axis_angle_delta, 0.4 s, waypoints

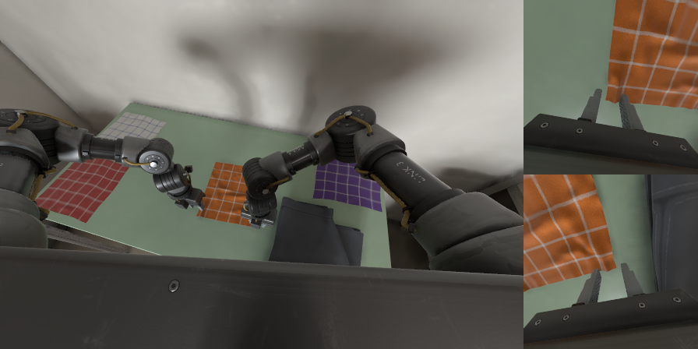R 329 29 844, 1 6 -100, -22 -97 -6, 37. L 381 271 845, -1 -7 -100, -22 -97 7, 33. Base. Head 3 58. Camera 119 4 1516, 53 3 -85, 5 -100 0

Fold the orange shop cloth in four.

right position: 1.2 -0.9 2.5; rotation: 0.06 0.05 -1.00 12.3
left position: 1.4 0.3 2.5; rotation: -0.03 0.08 1.00 11.6; gripper: 3.7
base: 0.0 0.0 0.0
head: -0.2 0.0
